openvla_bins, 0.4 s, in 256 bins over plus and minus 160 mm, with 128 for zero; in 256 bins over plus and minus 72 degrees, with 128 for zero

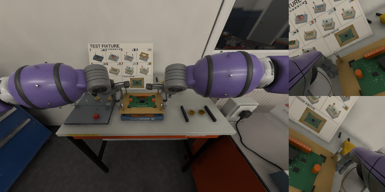R 101 27 499, 4 76 65, 13 -65 75, 55, tips 11 12 124, 22 82 126, 7 82 126, -10 40 66. L -123 30 497, 10 76 64, 16 63 -76, 55, tips 10 -12 124, 22 -83 126, 7 -82 126, -10 -40 66. Base. Head 0 40. Camera 408, 0 -76 -65

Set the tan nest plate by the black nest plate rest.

128 104 108 128 128 128 148 130 128 128 129 128 128 128 128 128 128 128 128 128 105 108 128 128 128 148 131 128 128 129 128 128 128 128 128 128 128 128 128 128 128 128 128
